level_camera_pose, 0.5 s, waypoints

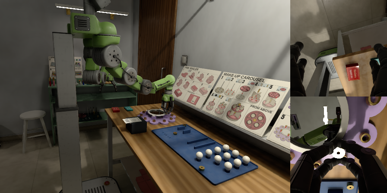R 194 474 1370, 0 100 0, 89 0 46, 0, tips 19 -5 147, 18 3 145, -18 5 146, -18 -2 144. L -337 389 1698, 0 100 0, 99 0 11, 126, tips 18 74 147, 18 -74 147, -18 -74 147, -18 74 147. Base. Camera 539, 1 25 97, 100 -4 0
R548618592500600500589500546000t500500500i500500500m500500500r500500500 L416597674500600500599500511126t500500500i500500500m500500500r500500500 B500500500

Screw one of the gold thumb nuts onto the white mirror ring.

R548618592500600500552500586035t500480499i500524502m500521501r500473502
